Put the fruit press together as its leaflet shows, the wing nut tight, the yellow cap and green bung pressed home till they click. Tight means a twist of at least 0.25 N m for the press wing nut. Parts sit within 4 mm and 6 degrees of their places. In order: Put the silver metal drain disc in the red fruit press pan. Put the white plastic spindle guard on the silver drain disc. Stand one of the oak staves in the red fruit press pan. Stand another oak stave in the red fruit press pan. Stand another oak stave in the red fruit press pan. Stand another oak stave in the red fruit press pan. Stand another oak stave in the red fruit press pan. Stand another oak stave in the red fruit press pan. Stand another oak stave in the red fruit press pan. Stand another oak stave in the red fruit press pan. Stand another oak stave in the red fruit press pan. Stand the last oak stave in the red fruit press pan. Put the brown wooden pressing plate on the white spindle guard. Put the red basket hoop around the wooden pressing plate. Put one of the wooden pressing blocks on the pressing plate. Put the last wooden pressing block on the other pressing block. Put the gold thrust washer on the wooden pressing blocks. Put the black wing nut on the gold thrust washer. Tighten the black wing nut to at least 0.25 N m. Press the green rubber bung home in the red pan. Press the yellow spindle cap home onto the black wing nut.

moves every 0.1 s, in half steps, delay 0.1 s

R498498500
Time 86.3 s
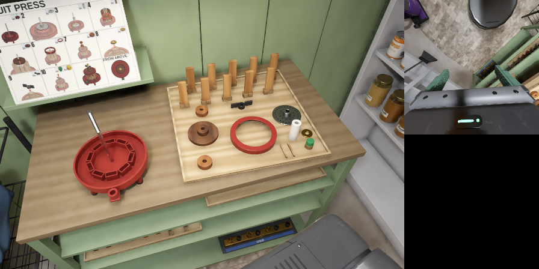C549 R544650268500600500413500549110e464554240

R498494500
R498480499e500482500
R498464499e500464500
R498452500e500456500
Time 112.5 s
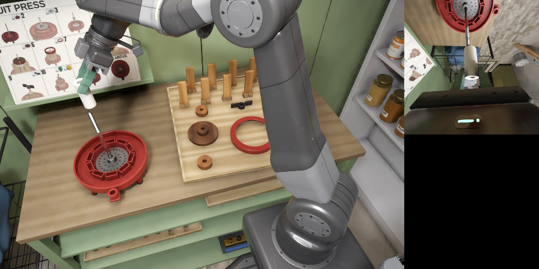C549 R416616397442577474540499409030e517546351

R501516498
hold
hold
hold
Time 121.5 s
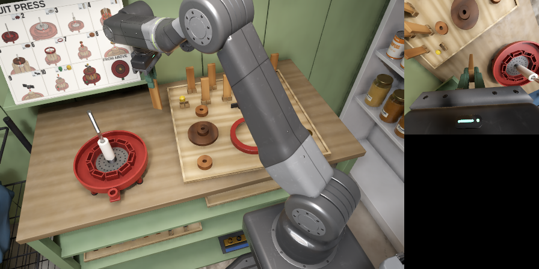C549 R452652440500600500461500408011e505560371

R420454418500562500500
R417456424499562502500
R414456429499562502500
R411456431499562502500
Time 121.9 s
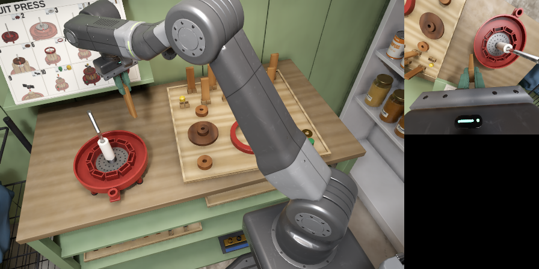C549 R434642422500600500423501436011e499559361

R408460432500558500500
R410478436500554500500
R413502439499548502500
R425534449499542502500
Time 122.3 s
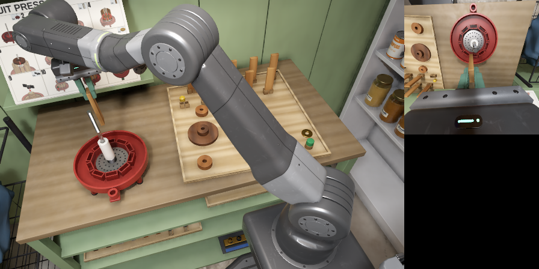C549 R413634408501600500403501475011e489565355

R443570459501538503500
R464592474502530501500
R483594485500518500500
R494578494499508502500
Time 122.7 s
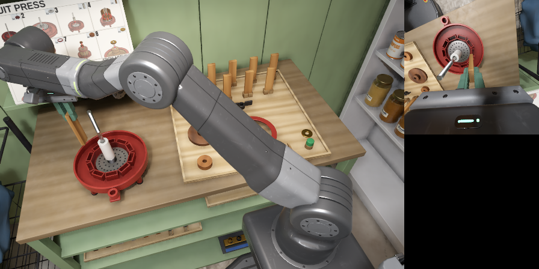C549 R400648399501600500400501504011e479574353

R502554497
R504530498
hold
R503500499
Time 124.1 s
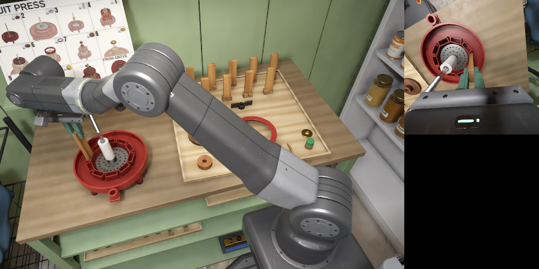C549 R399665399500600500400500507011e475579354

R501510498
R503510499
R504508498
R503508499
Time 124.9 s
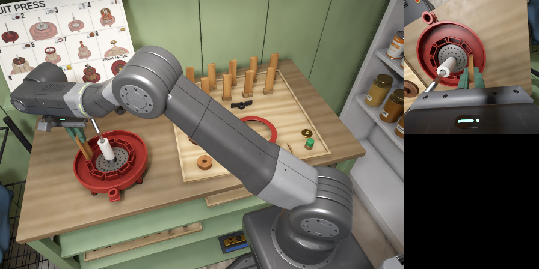C549 R398669399500600500400500507011e474581354

R504500498500502500514
R504500498500502500513
R503500499500500500500
hold
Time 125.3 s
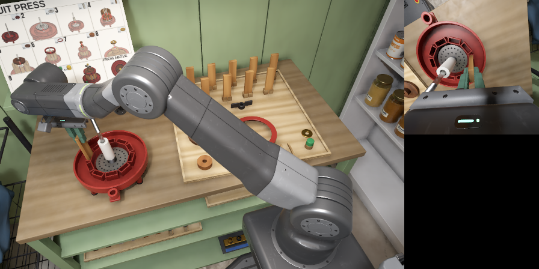C549 R398669399500600500400500508011e474581354

hold
R504496498
R504494498
R503478499
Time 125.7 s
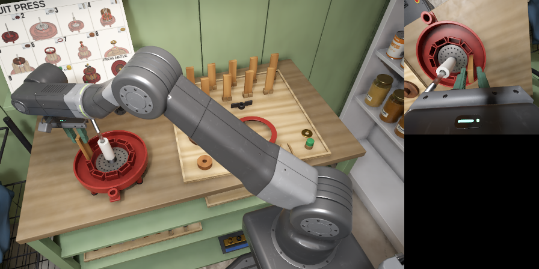C549 R399670399500600500400500508024e474581354

R503454499
R508432507500494500500
R513420517500486500500
R527434544500476500500
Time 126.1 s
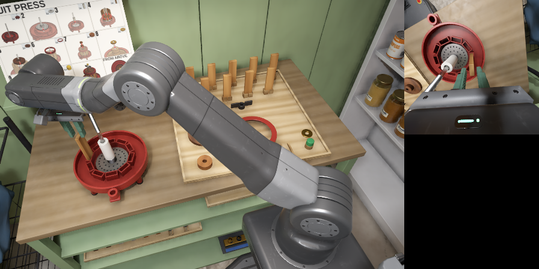C549 R399661400500600500400500506024e476578354

R546462571500468500500
R567486588500460500500
R583502591500454500505
R594508585500448500500
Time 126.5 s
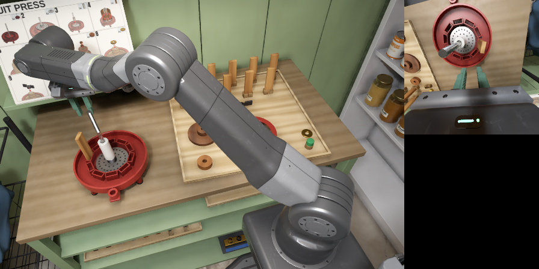C549 R408652414500600500402500482024e482574360

R599508579500442500504
R604508575500440500500
R605508574502438501500
R607510570503436499500
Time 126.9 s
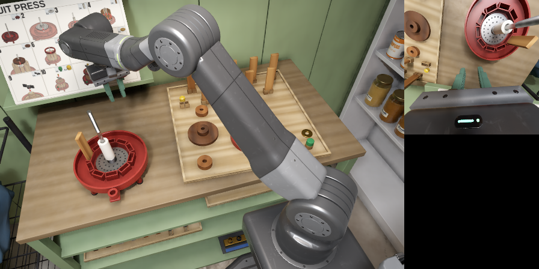C549 R430654432500600499418499443029e492569369

R608508568501436498500
R608508568501438498500
R608510568500438500500
R610512565500440500500
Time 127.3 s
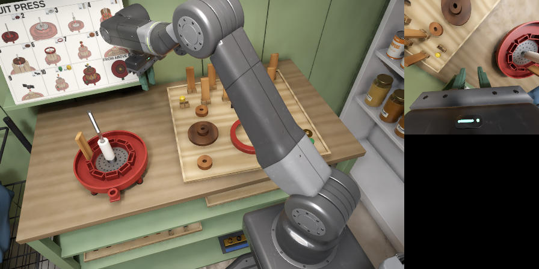C549 R453657448500600500454500411028e503565377

R611514568500444500505
R609518567501448498500
R608524566501454498500
R602534560502462501500
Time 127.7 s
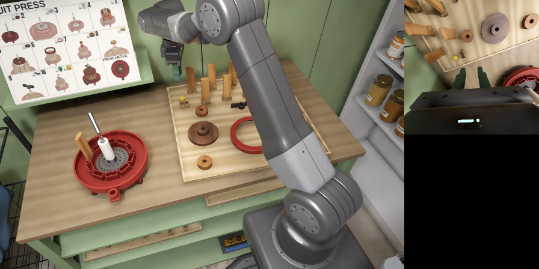C549 R477660463500600499495499400028e513565386

R593542555502470501500
R567552540501482498497
R534560520
R513556505
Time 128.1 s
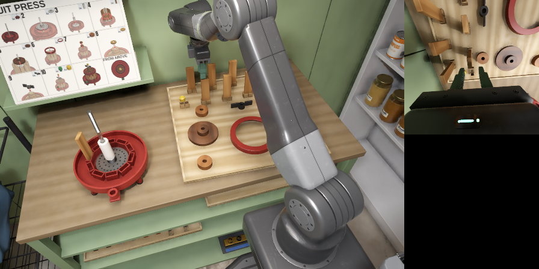C549 R496670475500600500518500402033e520570395

R504544500
R501524498
R499508497
hold
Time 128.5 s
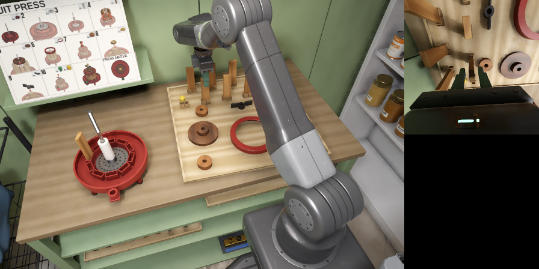C549 R498680476500600500518500402030e519574399

hold
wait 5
R499498497500500500470
hold
R501498498
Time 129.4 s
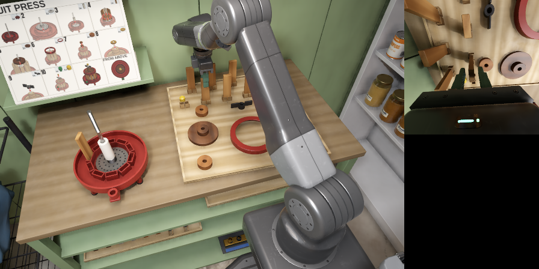C549 R497680476500600500518500402030e519574398

hold
hold
hold
R501490498
R501468498
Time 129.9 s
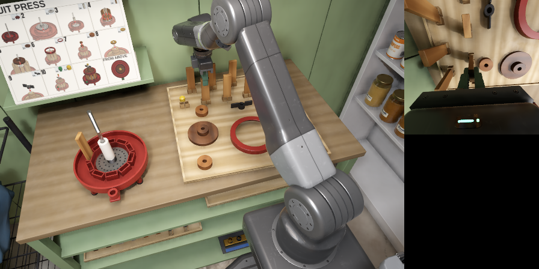C549 R497680476500600500518500402011e519574398

R499452497
R495452492
R479460481500496500500
R452462463500492500500
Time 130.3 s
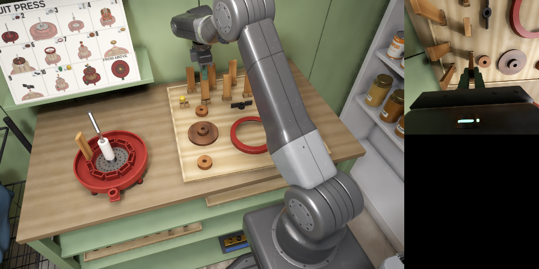C549 R497672475500600500518500402011e520571396

R428464446500488500500
R411466434500482500500
R403470429499480502500
R399472427499478502500
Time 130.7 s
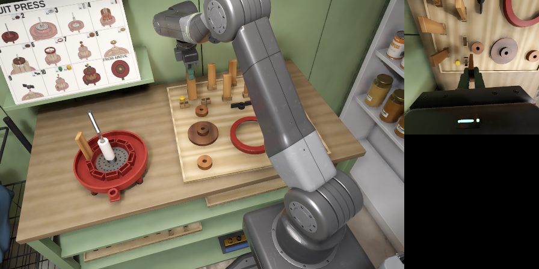C549 R482664465501600500527500404011e515566387

R400474425500476500500
R402474426500474500500
R402474426499472502500
R401476428499472502500
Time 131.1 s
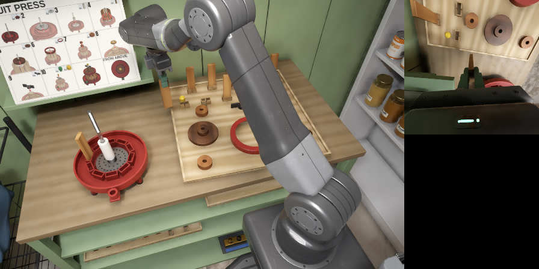C549 R459659449501600500544500410011e506564377

R401480428500474500500
R399482427500474500500
R400482425499476502500
R402486426499478502500
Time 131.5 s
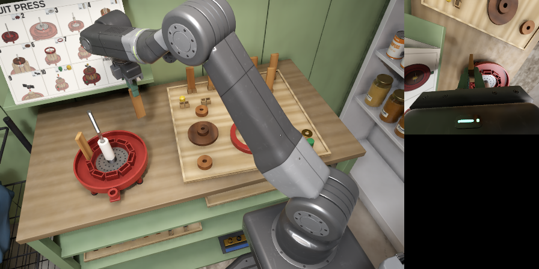C549 R436654433501600500562500421011e496565369

R402490426499478502500
R402498426500480500500
R410508433500486500500
R429524447499492502500
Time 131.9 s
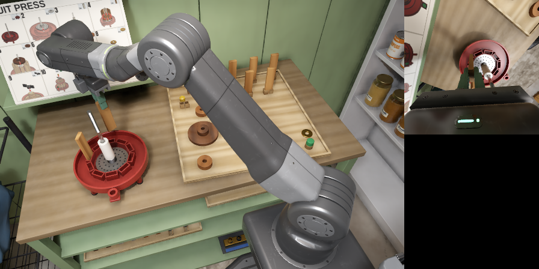C549 R414653417501600500574500433011e485572362

R456534465
R482536483
R498530496
R503516499
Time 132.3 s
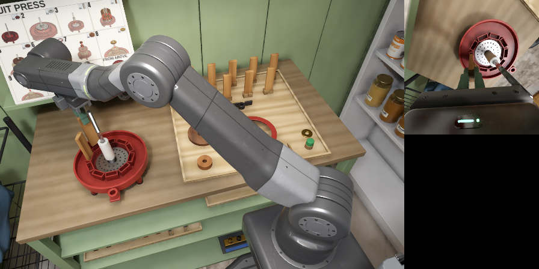C549 R403659409500600500576500435011e478579359

hold
R504496498
hold
hold
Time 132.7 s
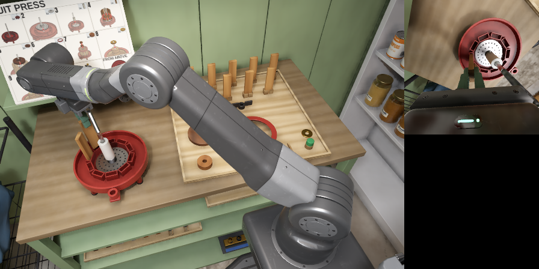C549 R403662409500600500576500435011e477579359

R504502500
R504504500
R503508499
R504508498
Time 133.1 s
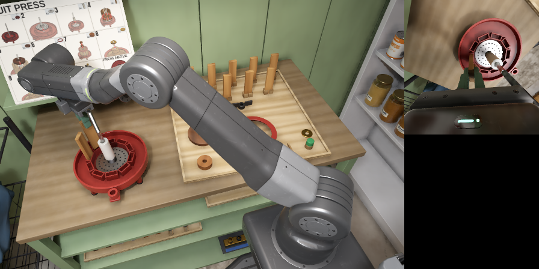C549 R403663409500600500576500435011e477579359

R504510498
R503508499
R503510499
R503508499
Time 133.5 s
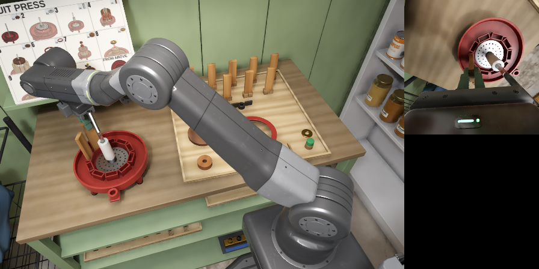C549 R403665409500600500576500435011e477580359

R504508498
R504510498
R503510499
R503510499
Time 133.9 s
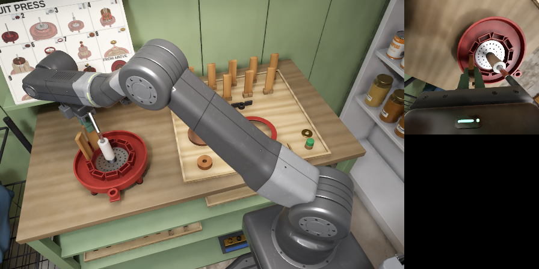C549 R403668409500600500576500435011e476581359

R503508499
hold
hold
R504500498502498501514
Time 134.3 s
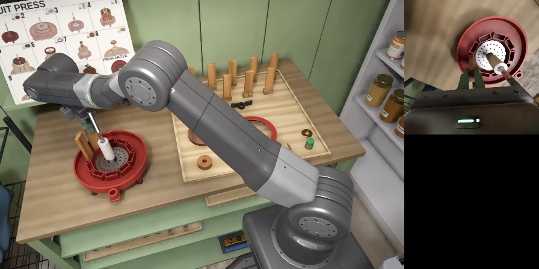C549 R403669409500600499576500435011e476581360

R503500499502498501513
R503500499501500498500
hold
R501498498500500500500
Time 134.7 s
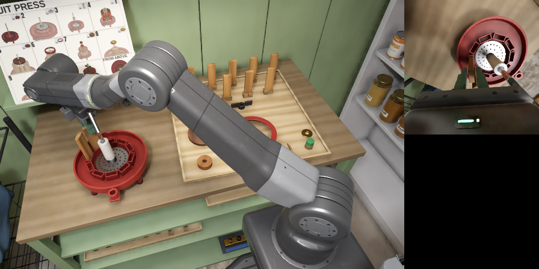C549 R403670409500600500576500436024e476581360

hold
R504490498
R504472498
R504452500
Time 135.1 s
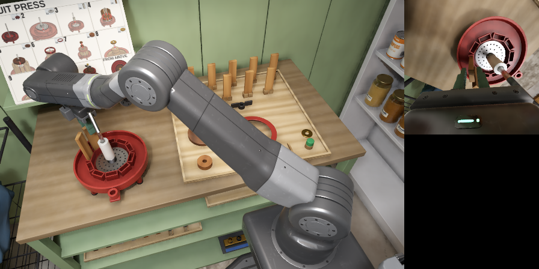C549 R403668409500600500576500436024e476581359

R509446508500502500500
R520450521500504500500
R542464550500508500500
R564482573500510500500
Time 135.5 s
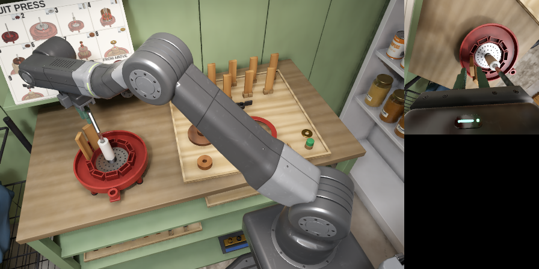C549 R406658413500600500575500434024e479578360

R582494581500514500500
R593500578500516500505
R602502572500518500500
R607502567502520501503
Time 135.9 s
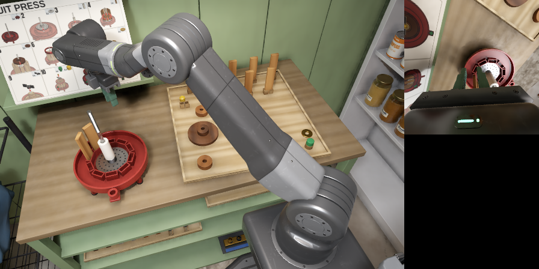C549 R424657430500600499567500426024e487573368

R609502564502522501500
R611502560500522500500
R610502558501522498500
R613502557501522498503
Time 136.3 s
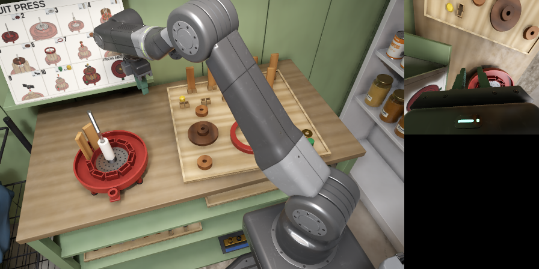C549 R448658444499600500554500416027e499567375

R614500555500522500500
R615502554500522500500
R613504553501522498500
R613506553501520498500
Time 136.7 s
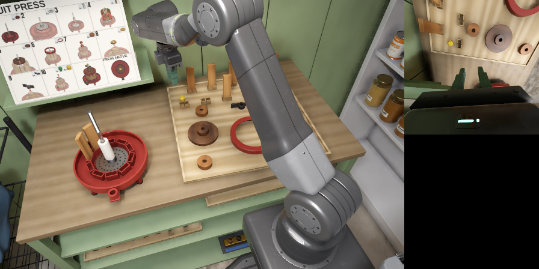C549 R473659457500600500539500408030e511563381

R613508553500520500500
R613510553500518500500
R613514553500516500500
R608520552501514498500
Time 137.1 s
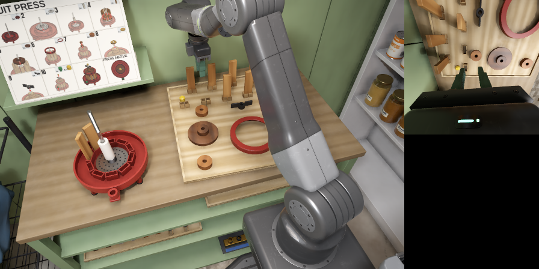C549 R497661469500600500525500403030e521563388

R602532548501512498500
R588542540500508500500
R555552525
R524554510
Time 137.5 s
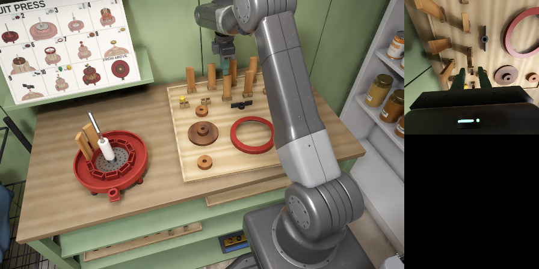C549 R518670479499600499518499402030e530567397

R506550501
R501536498
R499518497
hold
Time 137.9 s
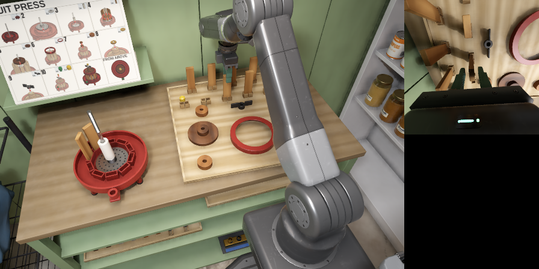C549 R520679480500600499518500402030e530572401

hold
R501498498
R501500498500500500470
hold
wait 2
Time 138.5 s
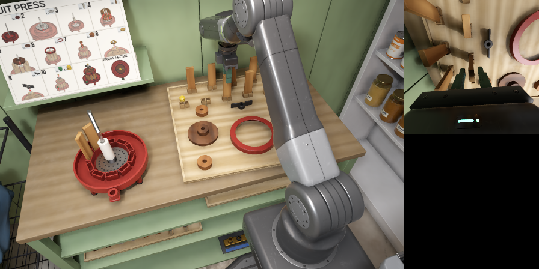C549 R520680479500600500518500402021e530572401

hold
R501484498
R501460498
R495444492500502500500
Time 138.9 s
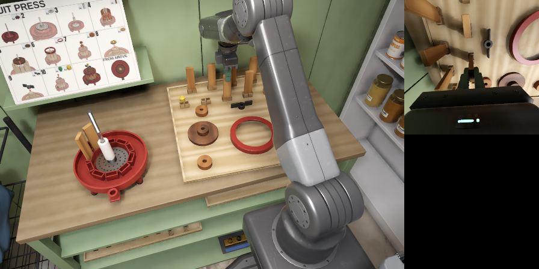C549 R520679480500600500518500402011e530572401

R489440484500504500500
R467444465500508500500
R444450441500514500500
R427458422501518498500
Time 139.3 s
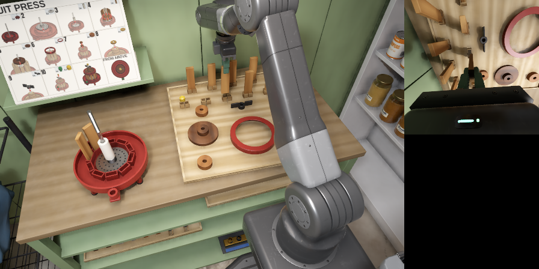C549 R516667476500600500515500401011e530565395

R419466413500522500500
R416472411500524500500
R416476411500526500500
R417480409499528502500
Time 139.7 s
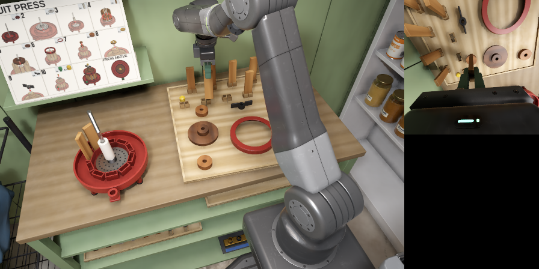C549 R498659458500600501498501400011e525556380

R417482409499530502500
R416484411499532502500
R416484411499532502500
R417486409499532502500
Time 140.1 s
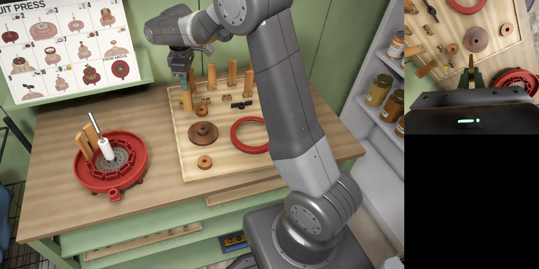C549 R479655438500600501476501403011e519551368

R417486409500532500500
R416486411498532499500
R415486413497532501500
R413488412499532502500
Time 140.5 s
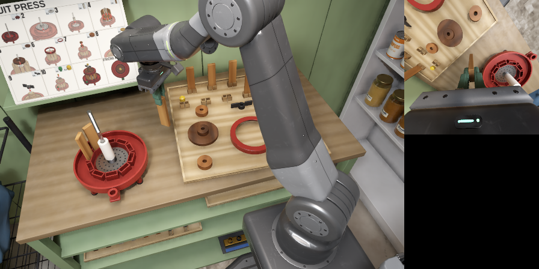C549 R460653419501600500453501412011e513549357

R412488413501532503500
R411486415499530502500
R411486418499528502500
R408488420499528502500
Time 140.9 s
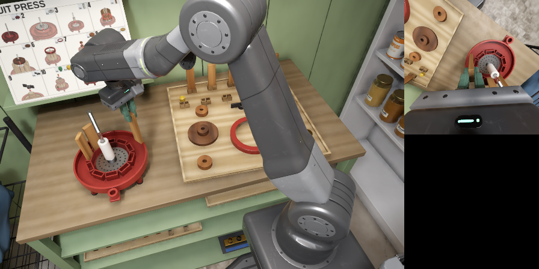C549 R440650400500600500433500426011e506551349

R405486425499526502500
R406488442500522500500
R415490464500516500500
R426498491499512502500
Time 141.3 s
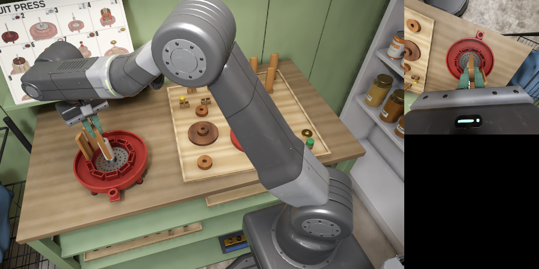C549 R419647384501600500420501440011e495556343

R435510520499510502500
R451532529499508502500
R465556524
R483558513
